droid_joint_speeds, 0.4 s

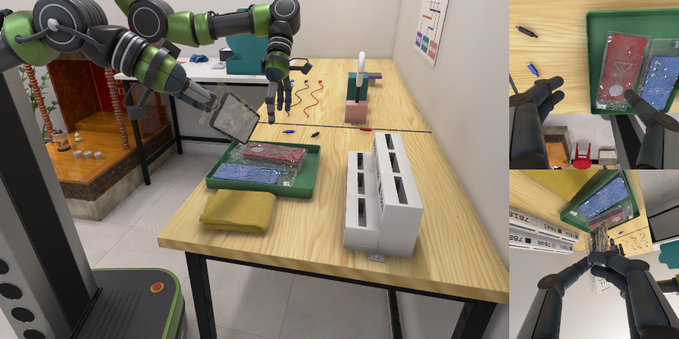R joints 0 -25 131 -2 -48 -111, 467 -146 1033, 54 57 -62, -68 73 7, 0, tips 0 -9 145, 12 2 139, -12 2 139. L joints -3 26 71 40 -105 81, 599 122 924, 0 0 -100, -34 -94 0, 87, tips 0 53 145, 12 -52 147, -12 -52 147. Torso joints 730. Base. Camera 568 -723 1203, -4 88 -47, 100 2 -4

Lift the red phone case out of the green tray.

[-0.33, 0.24, -0.10, -0.73, 0.18, -0.64, 1.00, 0.000, 0.000, 0.000, 0.000, 0.000, 0.000, 0.000, 0.000, 0.000, 0.00, 0.00, 0.01, 0.00, 0.00, 0.00, 0.31, 0.000, 0.000, 0.000, 0.000, 0.000, 0.000, 0.000, 0.000, 0.000, 0.000, 0.000, 0.000, 0.000]
